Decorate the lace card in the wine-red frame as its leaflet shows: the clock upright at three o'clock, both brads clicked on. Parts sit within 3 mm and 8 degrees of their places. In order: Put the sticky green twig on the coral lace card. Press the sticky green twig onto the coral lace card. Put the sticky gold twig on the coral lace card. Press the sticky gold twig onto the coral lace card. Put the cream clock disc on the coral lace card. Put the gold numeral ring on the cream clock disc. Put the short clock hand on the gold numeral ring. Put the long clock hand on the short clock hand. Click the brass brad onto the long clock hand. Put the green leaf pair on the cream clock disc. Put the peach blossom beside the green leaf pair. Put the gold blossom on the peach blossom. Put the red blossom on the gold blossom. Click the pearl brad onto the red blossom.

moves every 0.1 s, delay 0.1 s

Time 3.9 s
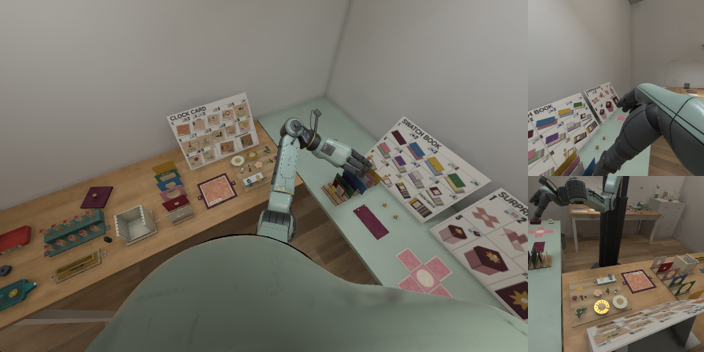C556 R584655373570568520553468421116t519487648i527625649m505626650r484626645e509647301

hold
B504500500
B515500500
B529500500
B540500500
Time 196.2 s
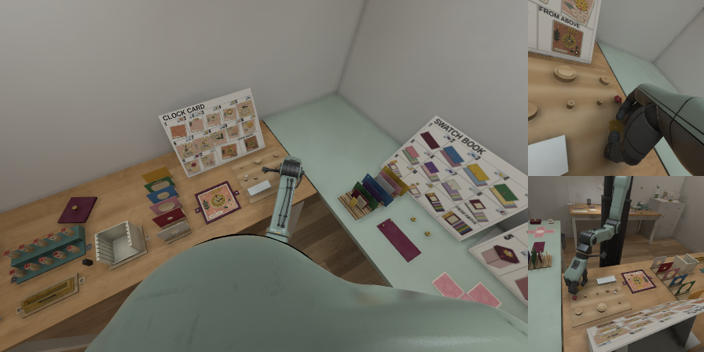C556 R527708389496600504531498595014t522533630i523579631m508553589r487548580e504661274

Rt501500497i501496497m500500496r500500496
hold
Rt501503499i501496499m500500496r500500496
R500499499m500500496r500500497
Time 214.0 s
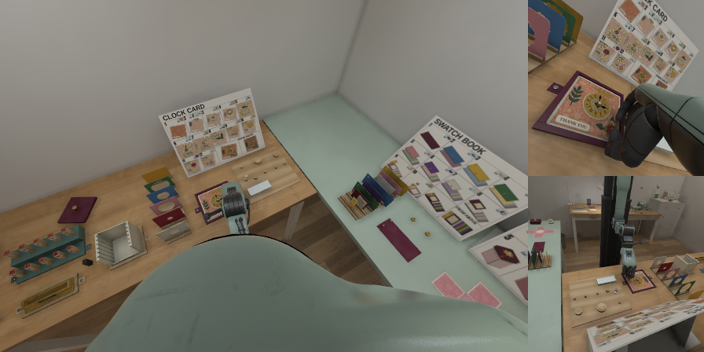C556 R465703350499600504476496597010t522536628i524577630m508552590r487549580e498666238

R505494497
R501498499
hold
hold
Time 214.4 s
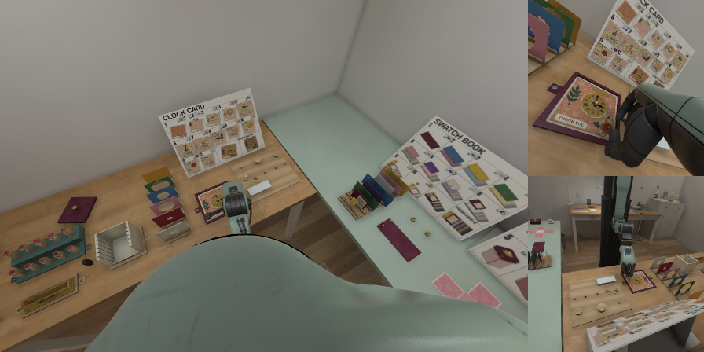C556 R467701349499600504476496597010t522536628i524577630m508552590r487549580e498666238

R500494502502498500500t500498500i499502500
R501487504506495501500t500494500i499506500
R502486507511490503500t500491500i499509500
R502488510516486503500t500489500i499510500
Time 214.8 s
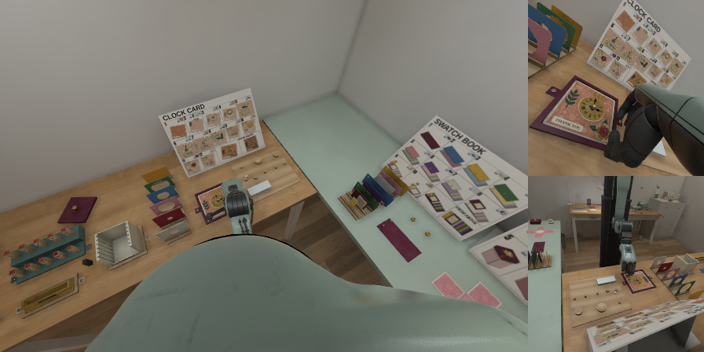C556 R467697351497599510471490595016t522532628i523581630m508552590r487549580e498666237

R502490513518485502500t498489506i498510505
R502493514517485502500t497489512i498507509
R502496514516484501500t497490515i498510514
R503496515515483499500t499491513i499507513
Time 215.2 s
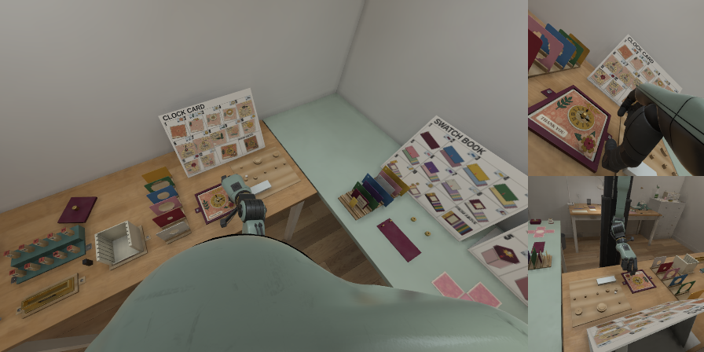C556 R467693358489594533450466580036t520518638i521594638m508552590r487549580e498665233

R503496518513482497500t502492508i499511509
R502498522510479495500t502489504i500510504
R502498525508477493500t501490501i500512501
R502498527503477492500t500489500i500510500
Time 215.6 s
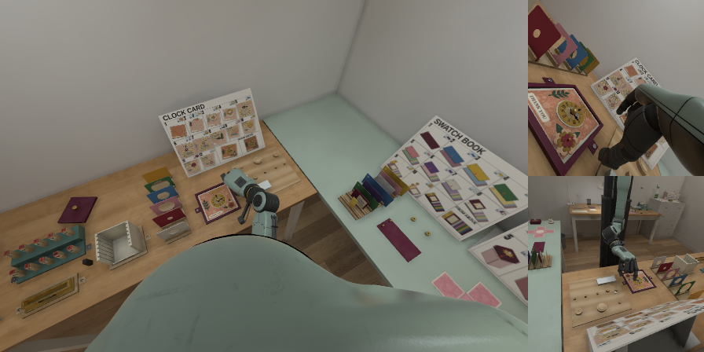C556 R468692367482587546427457554056t521505649i519608650m508552590r487549580e497666241

R502498527497477492500t499492500
R502499524492478492500
R502500522489480493500t499498500
R502500521488483494500
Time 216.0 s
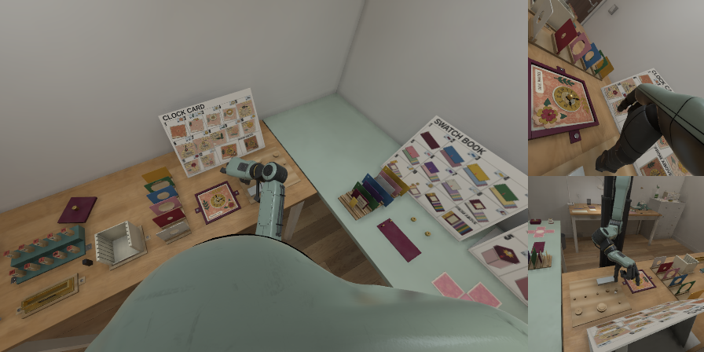C556 R468691378479592534409469527070t520496649i519616650m508552590r487549580e500663267

R501501518488485496500
R500502516487487497500
R500502515488488497500
R500504512490490498500
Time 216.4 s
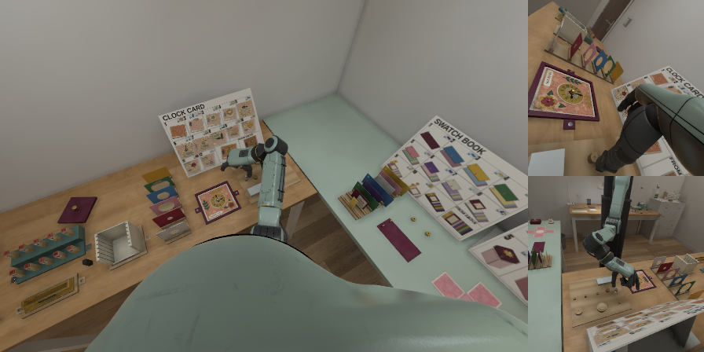C556 R469693385479597511403478510070t520495649i519616650m508552590r487549580e502653292

R501505508493493498500
R501503504496497499500
hold
hold
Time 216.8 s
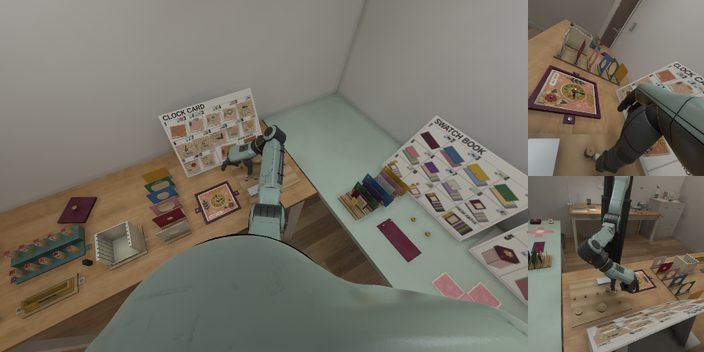C556 R469694387480598500402480503070t520495649i519616650m508552590r487549580e503644305

R500504499
R500509499
R500511499
R500509500
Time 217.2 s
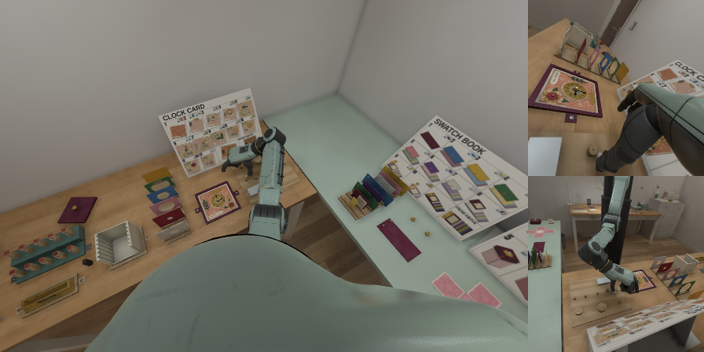C556 R469697387480598500402480503070t520495649i519616650m508552590r487549580e503645305

R500506500
R500504500
R500503500
hold
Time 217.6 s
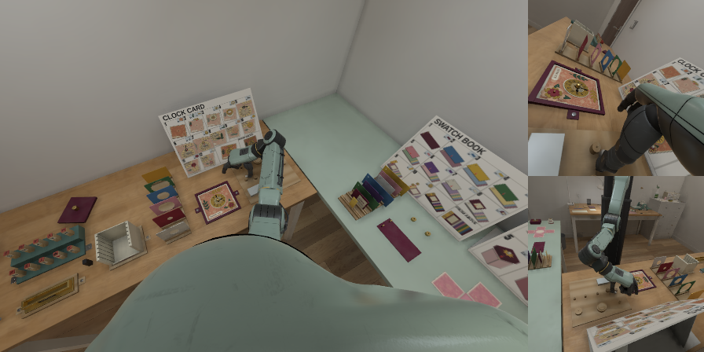C556 R469700387480598500402480503070t520495649i519616650m508552590r487549580e503645305

R497500500
R494500500
R493500500
R492500500
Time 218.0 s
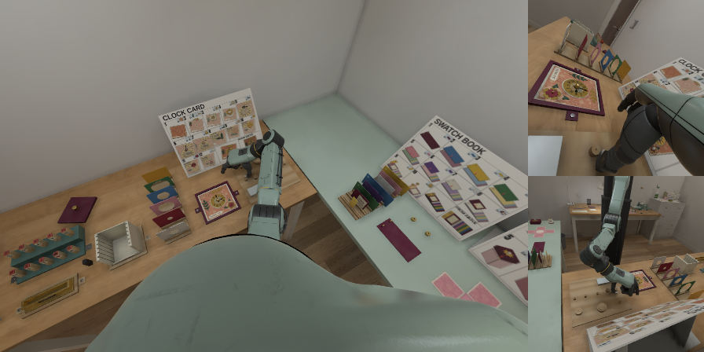C556 R467700387480598500402480503070t520495649i519616650m508552590r487549580e502645305

R492500500
R493500501
hold
hold
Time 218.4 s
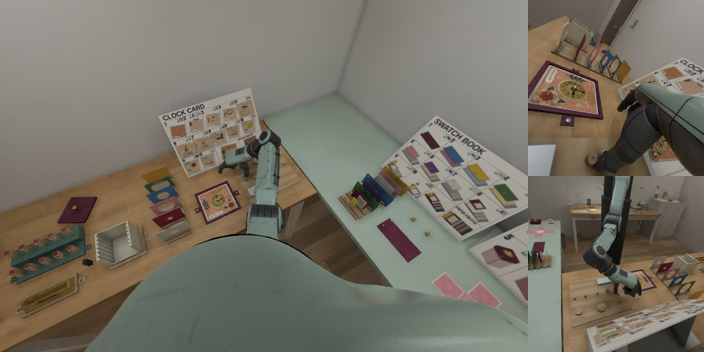C556 R464700387480598500402480503071t520495648i519616650m508552590r487549580e501645305

R502500499
R503499499
R503496500
R502492500
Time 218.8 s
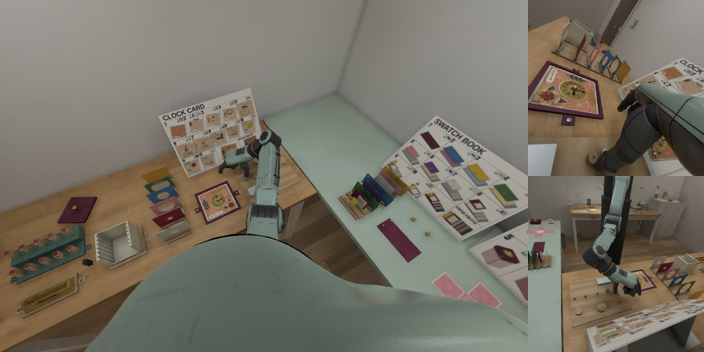C556 R465699387480598500402480503070t519495648i519616650m508552590r487549580e501645305

R501488500
R500487500
R500491500
R500497500
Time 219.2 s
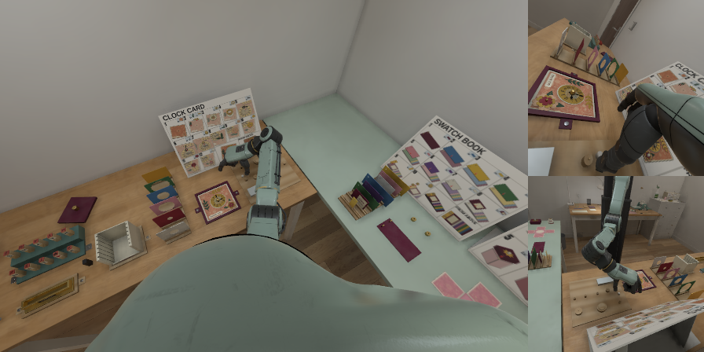C556 R466694387480598501402480503070t520495648i519616650m508552590r487549580e501645305

hold
hold
R500500500500503499500t500504500i500495500
R501499500500507499500t500508500i500492500
R502500499500513499500t500510500i500490500
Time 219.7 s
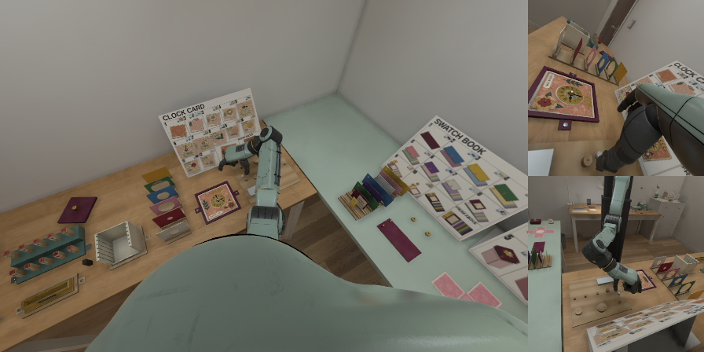C556 R466694387481598501402481507066t520498649i519613650m508552590r487549580e501645304

R504501499500519498500t500511500i500490500
R505501499500524497500t500509498i500490494
R504500499499526497500t500510491i501489488
R504501499499527497500t501511484i502491484
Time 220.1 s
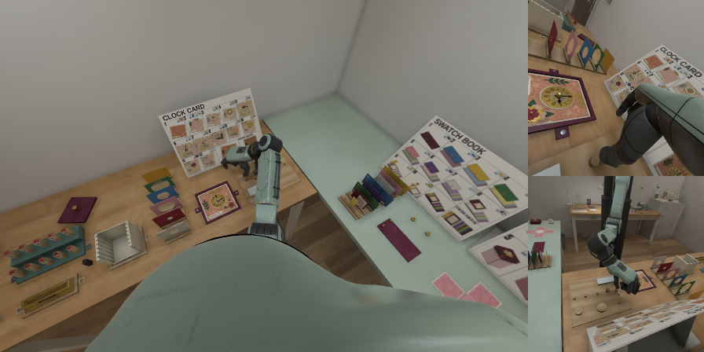C556 R468694387485599506408484537046t520511647i520598646m508552590r487549580e501652294

R505502500499527497500t502510483i502491487
R505502500499527498500t502508489i502491493
R504502500499527498500t501508495i501491497
R504503500498527497500t500509498
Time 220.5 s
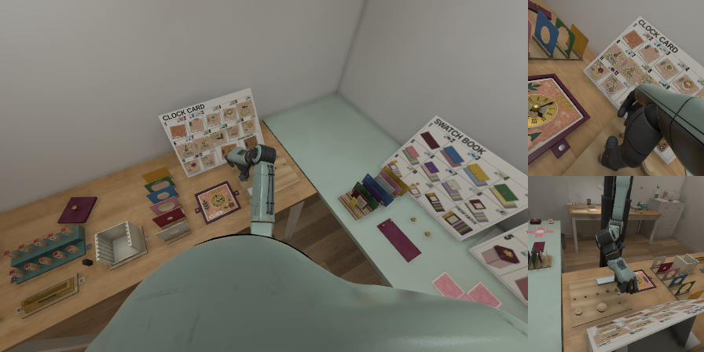C556 R470695387492599508431489572026t522524630i522586631m508552590r487549580e498659282

R504504500498527497500t500508500i501495500
R505504500498527498500t500505500i500495500
R505504501497527499500t500501500
R505506501497527499500t500500499i500497500
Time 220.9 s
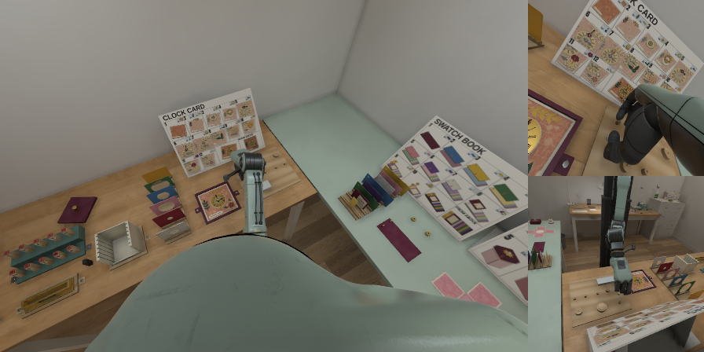C556 R473696387497600506466493594014t522533629i523579630m508552590r487549580e495661274

R505507501497527498500t500502500i500499500
R505510501497527499500t500501500
R505512501497526499500t500501499i500497499m500500499r500500499
R504513500498518499500t500501500i500499500m499500500r499500500
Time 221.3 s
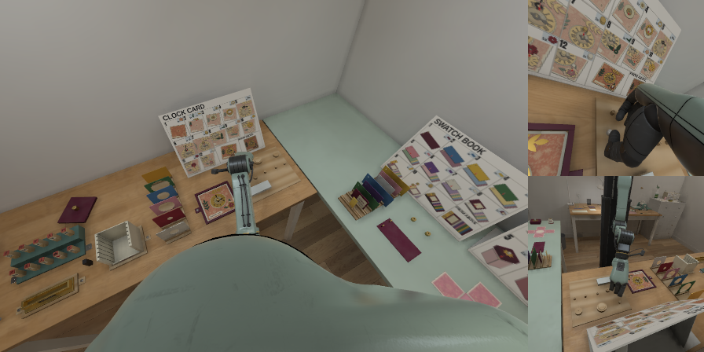C556 R475700387499600502508498600012t522534629i523577630m508552590r487549580e492662273

R501511500499509499500m499500500r499500500
R500507500t500501501i500501501m500500501r500500501
R500502500t500501500i500501500
R500500500500500500500
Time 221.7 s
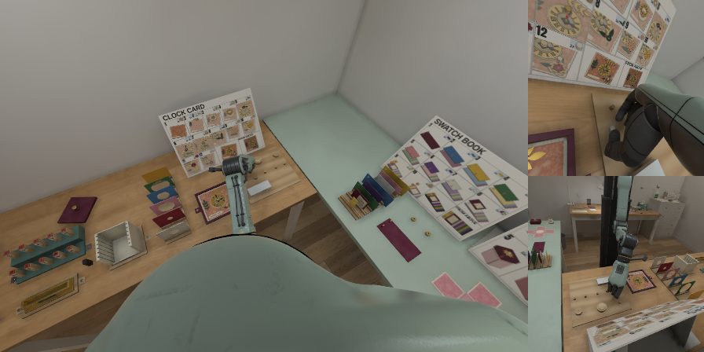C556 R476704387500600500521500598011t522535629i524576631m508552590r486549580e491661273

hold
R500501500
R500503500
R500505500
R501507500
R501507500
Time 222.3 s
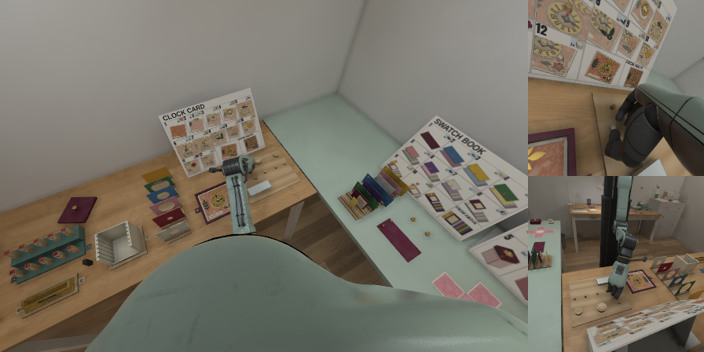C556 R476705387500600500521500598010t522536629i524577630m508552590r487549580e491661273

R500505500
R500503500
hold
hold
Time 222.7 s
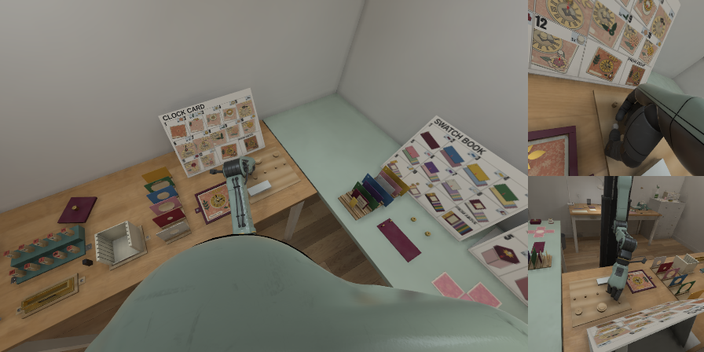C556 R476708387500600500521500598010t522536629i524577630m508552590r487549580e491661273

Rt500501500i500498500
Rt500505500i500495500
hold
Ri500495500
Ri500495500
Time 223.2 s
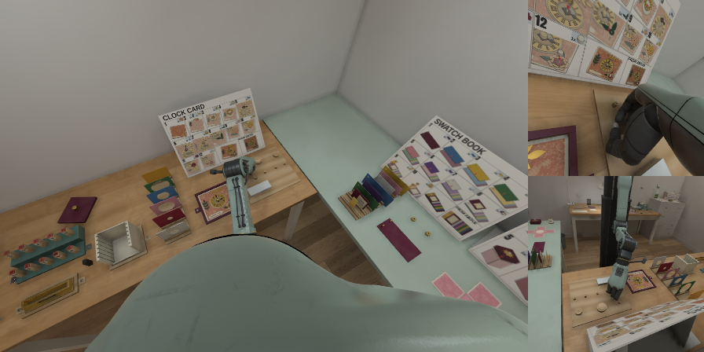C556 R476708387500600500521500598004t522540629i524573631m508552590r487549580e491661273

Rt500501500i501495500
Rt500502500i501495500
Rt500500499i500499499m500500499r500500499
Rt500502498i500498498m500500498r500500498
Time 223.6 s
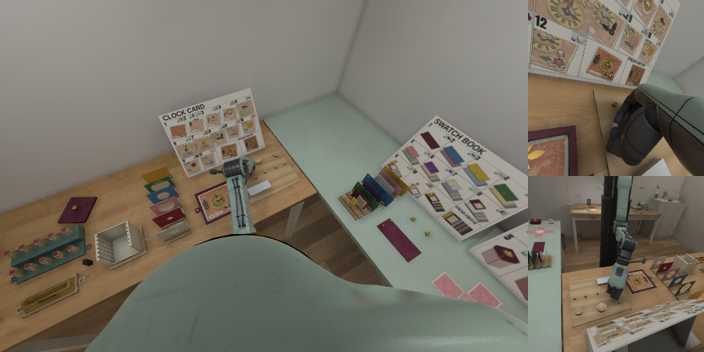C556 R476708387500600500521500598000t522541629i525568631m508552590r487549580e491661273

Rt501504497i501496497m500499496r500500496
Rt501505498m500500496
Rt501506498i501495498m500500496r500500496
Rm500500496r500500497
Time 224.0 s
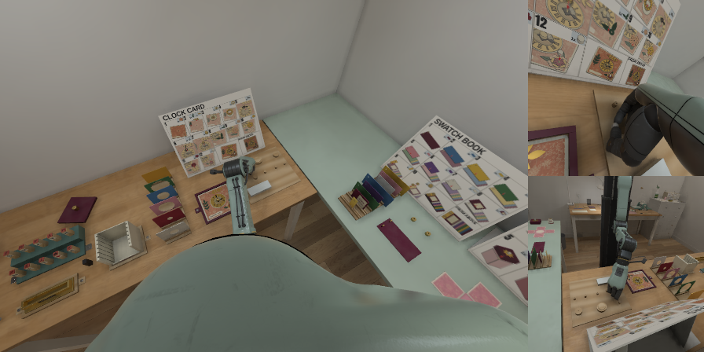C556 R476708387500600500521500598000t522541628i525568630m508552586r487549576e491661273

R500498500m500500496r500500497
R500496500m500500496r500501497
R500493500m500500496r500501497
R499491500
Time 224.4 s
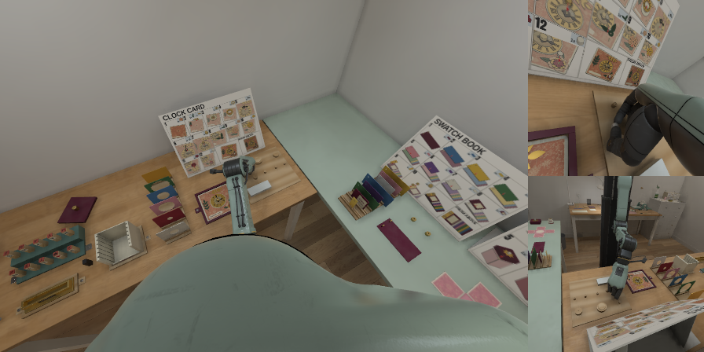C556 R476706387500600500521500598000t522542628i525568630m508552581r487549572e491661273

R499491500m500500497r500501497
R500491500
R500494500m500501498r500501497
hold
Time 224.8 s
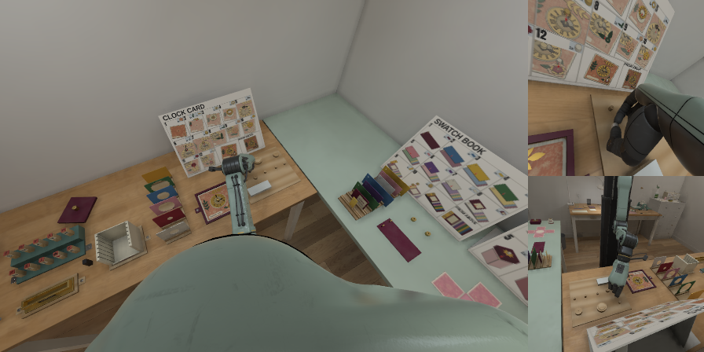C556 R476702387500600501521499598000t522542628i525568630m508552577r487551569e491661274

hold
R500494498502500500500
R499487494505500501500
R498484487511500502500
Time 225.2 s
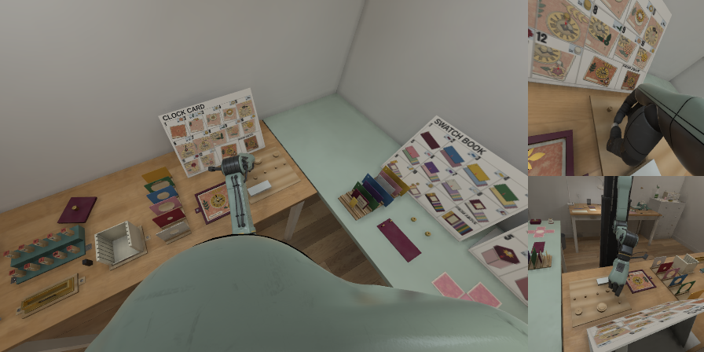C556 R476700387500600503521497598000t522542628i525568630m508553576r487551567e491661273

R496485480517500503500
R495488474520500504500
R494491470521500504500
R491495464516500504500
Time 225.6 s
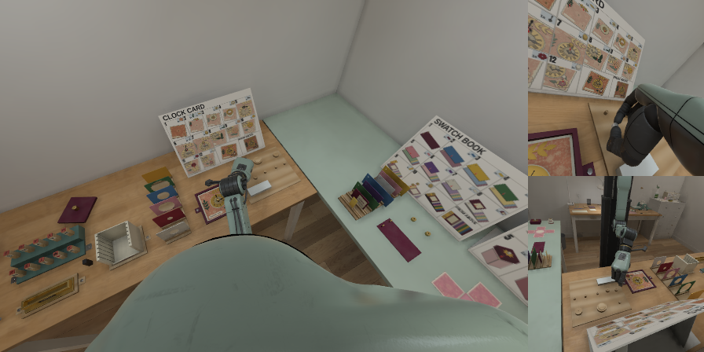C556 R474694379495596528522474594000t522542628i525568630m508553576r487551567e494665255

R488499454507499503500
R487504454496499501500
R488509463485500498500
R490516473478500496500
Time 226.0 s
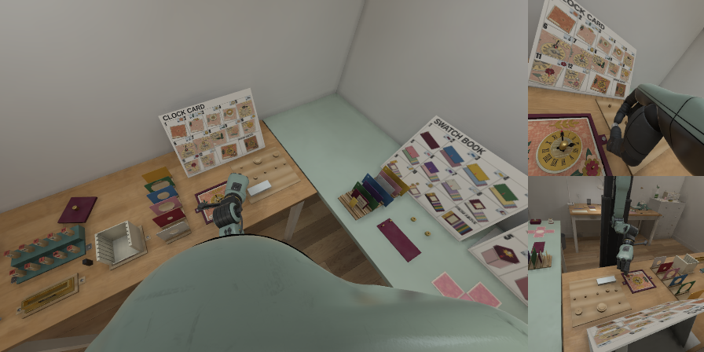C556 R469694360493594532522470593000t522542628i525568630m508553576r487551567e500666234

R491522480475500495500
R493522485479500495500
R496517492488500497500
R499511497
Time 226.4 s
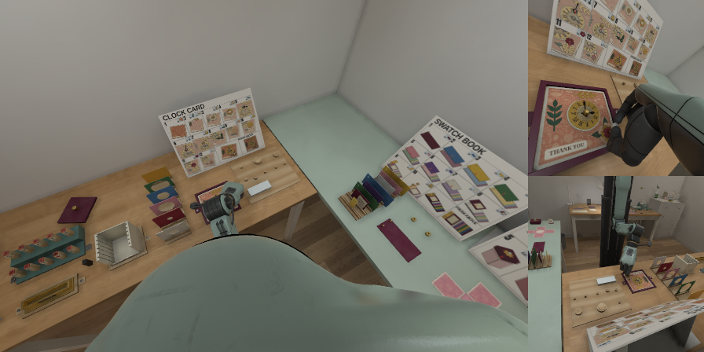C556 R466703350500600503521498598000t522542628i525568630m508553576r487551567e498666241

hold
R500501500499499500500
hold
hold
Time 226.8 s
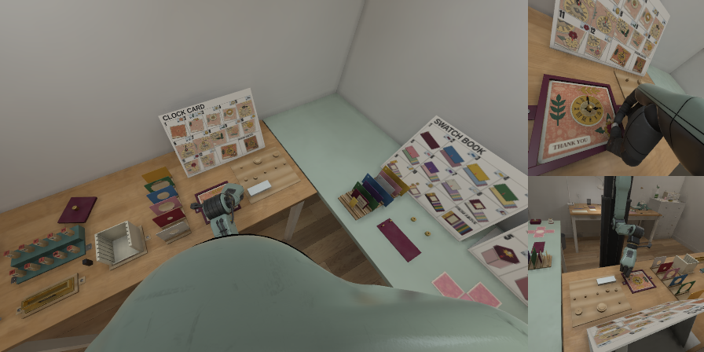C556 R466705350500600500520500598000t522542628i525568630m508553576r487551567e497666242

hold
R501501500
R500502500
R500503500
R500502500
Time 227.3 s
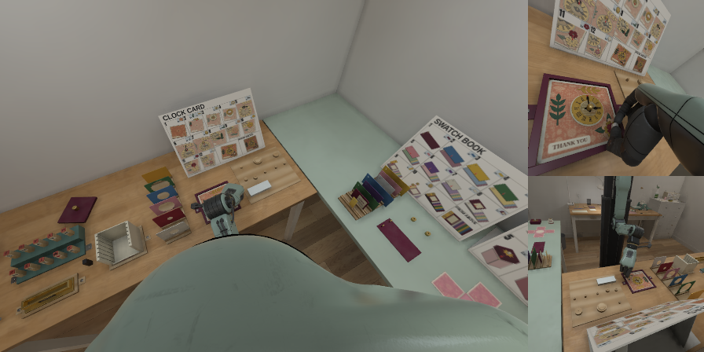C556 R466705350500600500520500598000t522542628i525568630m508553576r487551567e497666242

hold
R500500499
hold
R500501500
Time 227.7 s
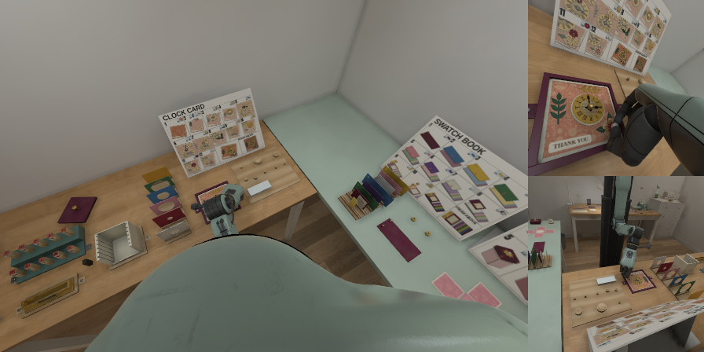C556 R466706350500600500520500598000t522542628i525568630m508553576r487551567e498666242

hold
hold
R500500501
hold
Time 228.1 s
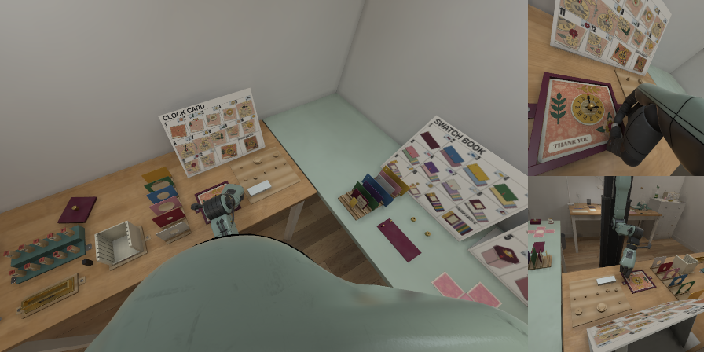C556 R466706350500600500520500598000t522542628i525568630m508553576r487551567e498666242

R500501500
hold
hold
hold
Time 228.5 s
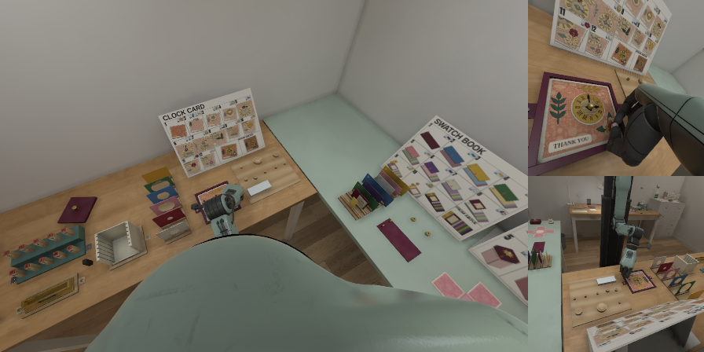C556 R466706350500600500520500598000t522542628i525568630m508553576r487551567e498666242

hold
R500502500
R500504500
R500504500
R500505500
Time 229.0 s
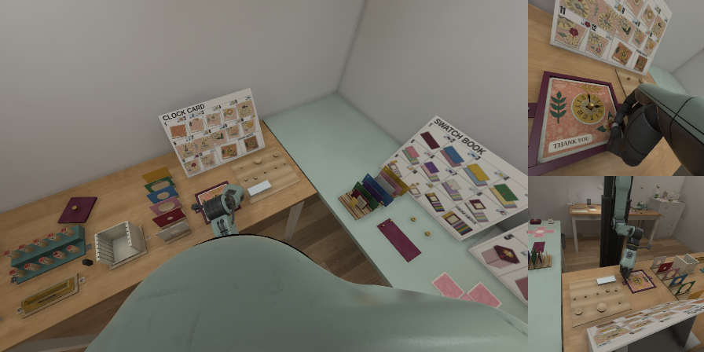C556 R466707350500600500520500598000t522542628i525568630m508553576r487551567e498666242

R500505500
R500506499
hold
hold
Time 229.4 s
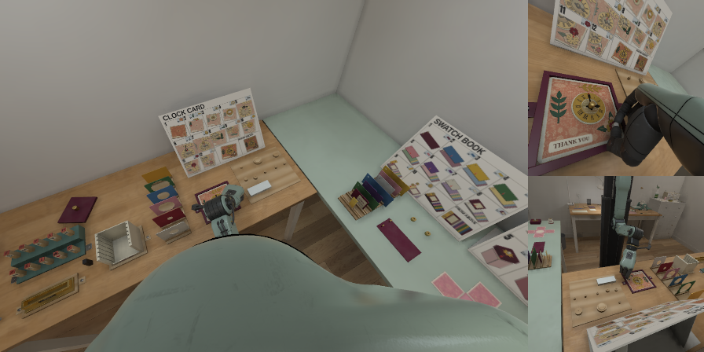C556 R466708350500600500520500598000t522542627i525568630m508553576r487551567e498666242

R500502500
R500500500
R500498500
R500496500
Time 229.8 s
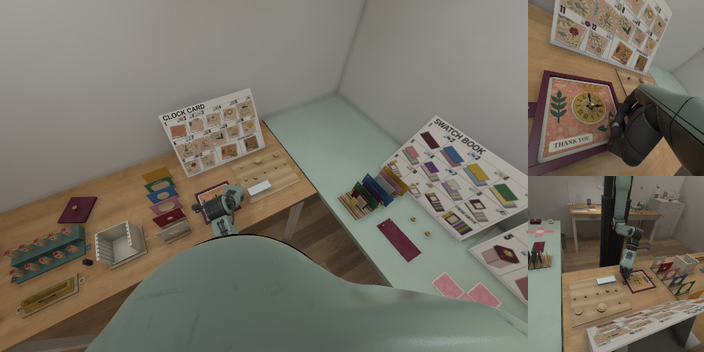C556 R466708350499600500520500598000t522542627i525568630m508553576r487551567e498666242

R500495500
R500496500
R500498500t502504499i501494497m500501499r500501500
R500499500
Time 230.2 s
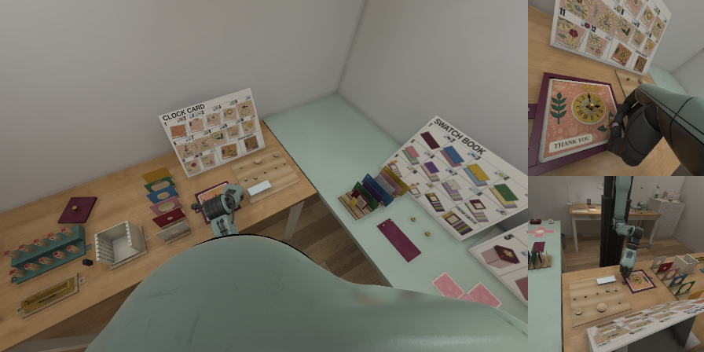C556 R466706350500600500520500598000t522542627i525568631m508553576r487551567e498666242

hold
hold
hold
R500502500
R500504500t501504499i501496498
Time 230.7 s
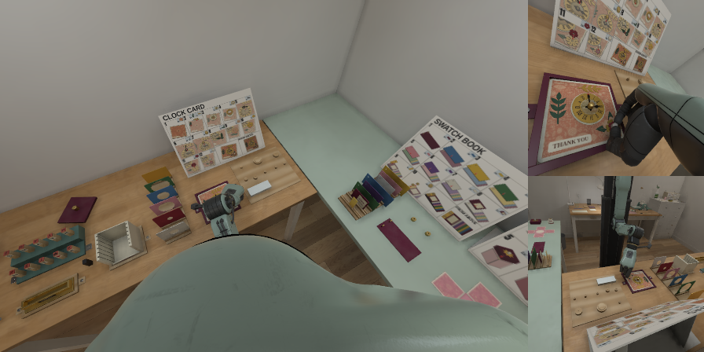C556 R466706350500600500520500598000t523541628i525567630m508554575r487552567e498666242

Rt500501499i500498499
Rt500499500i500501500
hold
Rt500499500i500501500
R500500500t500499500i500501500
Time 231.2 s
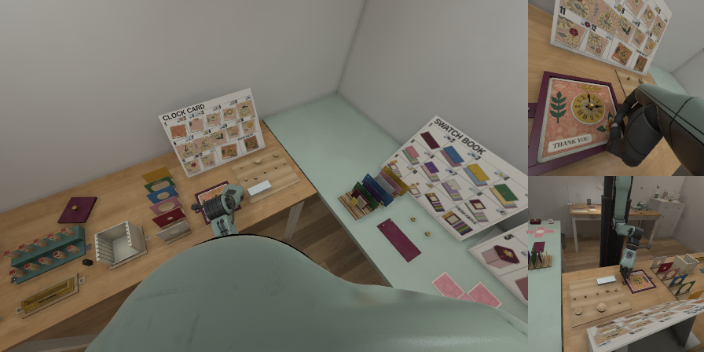C556 R466707350500600500520500598002t523540628i525569631m508554575r487552567e498666242

Rt500497500i499503500
Rt500496500i499504499
Rt500498500i499505499m500499505r500498504
Ri500504500m500499507r500497507
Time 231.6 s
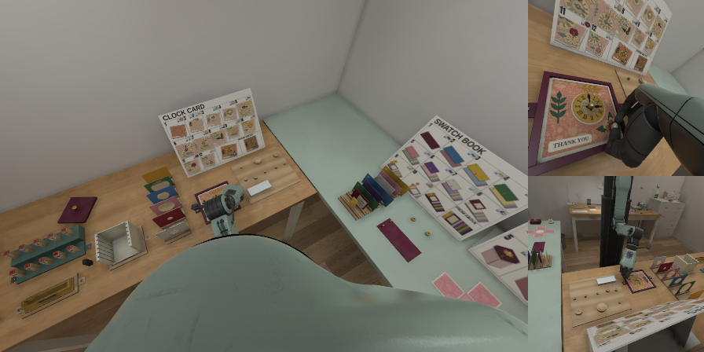C556 R466707350500600500520500598007t523537628i524572630m508554576r487552567e498666242

Rm500500507r500497508
R500498500m500500507r500499507
R500495500m500500506r500500505
R500491500m500499505
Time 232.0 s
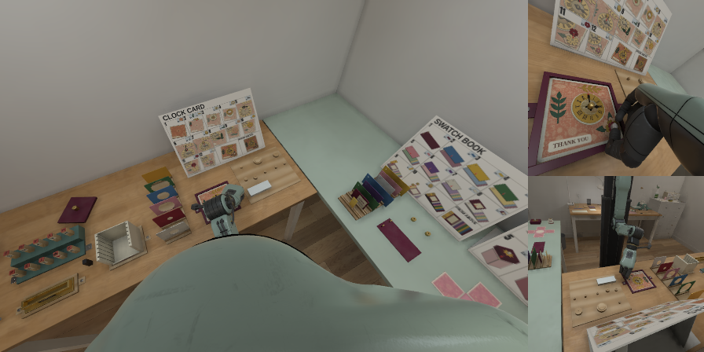C556 R466706350500600500520500598008t523537628i524575630m508553585r487548577e498666242

R500489500r500500502
R502488497m500500502
R504489494
R503494495
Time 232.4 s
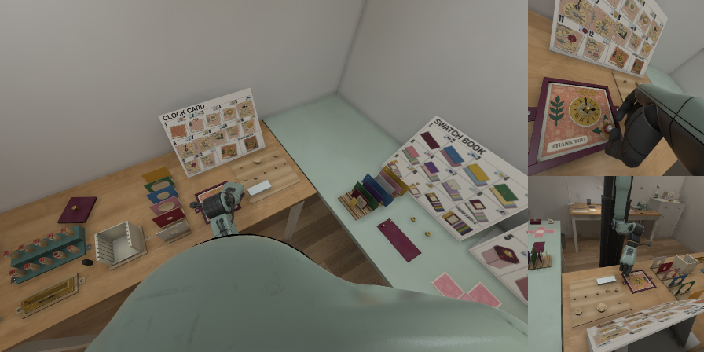C556 R466701349500600500520500598008t523537628i524575630m508552589r487548580e498666242

hold
R500500500
hold
R500499500t499498500i499502500
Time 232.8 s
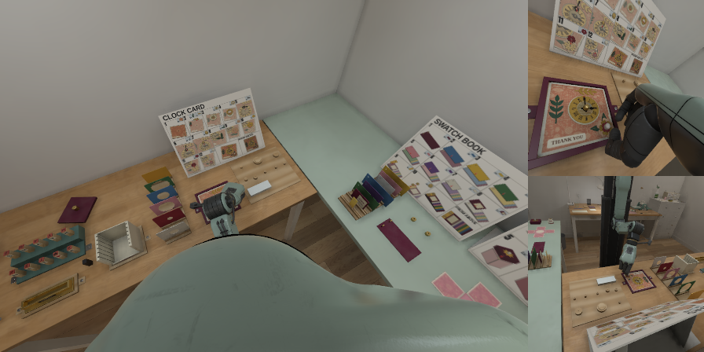C556 R467700348500600500520500598008t523537628i524575630m508553590r487548580e498666241

R500493500t500494501i499506500
R500486500501500500500t500491501i499509500
R500476501503500500500t500490500i499510500
R501468502505500501500t500490501i499509500
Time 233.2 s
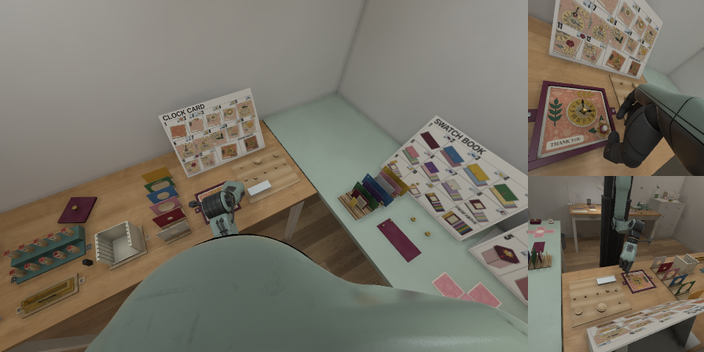C556 R467696348500600501520499598019t522530629i523583630m508553590r487548580e498666242

R502466504510500503500t499494500
R503471504515500504500
R502482504514500504500
R501493503510500503500
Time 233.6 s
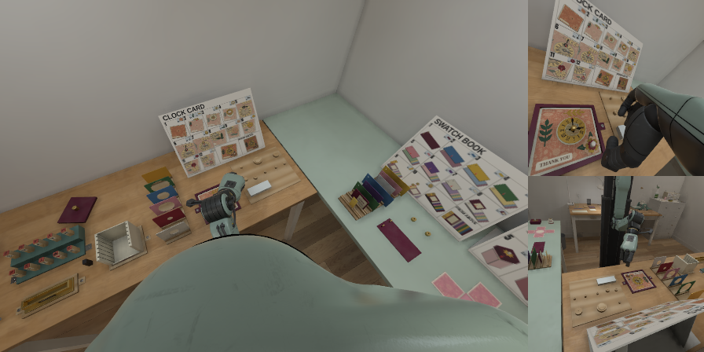C556 R468682350495598518521483596030t522523629i522590631m508553590r487548580e499666238

R501499502505500502500
hold
hold
R500501499
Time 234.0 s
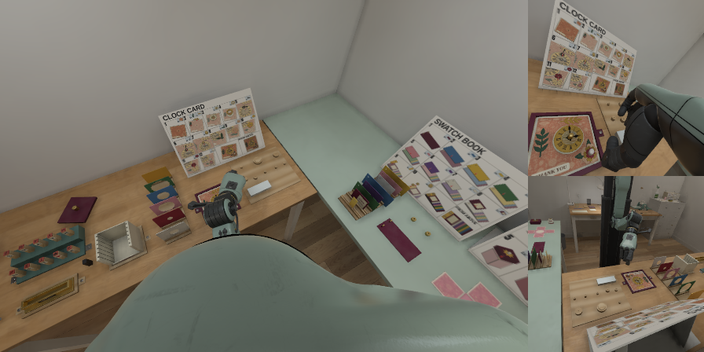C556 R468681352493597525521477595030t521523629i522590631m508553590r487548580e501666234

hold
hold
hold
hold
